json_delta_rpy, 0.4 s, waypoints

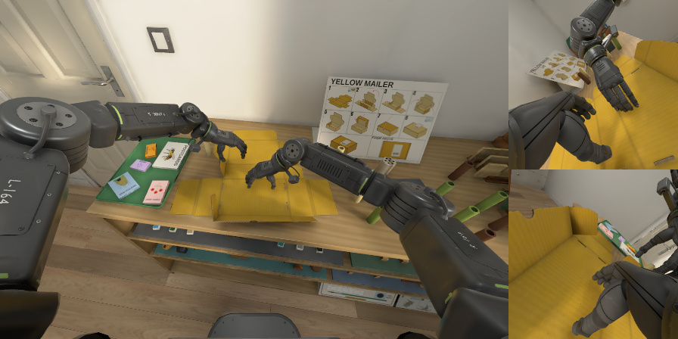R 538 -28 28, 0 1 -100, 10 100 1, 73, tips 12 -1 105, 18 84 105, 3 85 106, -10 86 102, -24 85 87. L 608 73 102, 2 -11 -99, -19 98 -11, 55, tips 13 -6 104, 18 -73 105, 3 -73 105, -10 -73 102, -23 -74 92. Base. Head 0 49. Camera 135 -1 581, 66 0 -75, 0 -100 0

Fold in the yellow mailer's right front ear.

{"right": {"position": {"x": -50.1, "y": -39.9, "z": 90.0}, "rotation": {"roll": 8.6, "pitch": -2.2, "yaw": -12.6}, "grip": 0.70, "thumb": {"thumb_x": 0.4, "thumb_y": 5.5, "thumb_z": 0.1}, "index": {"index_x": 0.0, "index_y": -11.3, "index_z": 0.1}, "middle": {"middle_x": 0.8, "middle_y": -12.3, "middle_z": -0.6}, "ring": {"ring_x": 0.0, "ring_y": -12.0, "ring_z": -0.1}, "little": {"little_x": 0.3, "little_y": -9.6, "little_z": 3.8}}, "left": {"position": {"x": -80.1, "y": -29.9, "z": -40.0}, "rotation": {"roll": 4.1, "pitch": 1.4, "yaw": 8.5}, "thumb": {"thumb_x": 0.1, "thumb_y": -1.0, "thumb_z": -0.3}, "index": {"index_x": 0.0, "index_y": 0.6, "index_z": -0.1}, "middle": {"middle_x": 0.0, "middle_y": 0.4, "middle_z": 0.0}, "little": {"little_x": -0.2, "little_y": -1.4, "little_z": 0.0}}, "base": {"forward": 0.8, "left": 0.5, "turn_left": 0.0}, "head": {"pan": -0.1, "tilt": -0.2}}
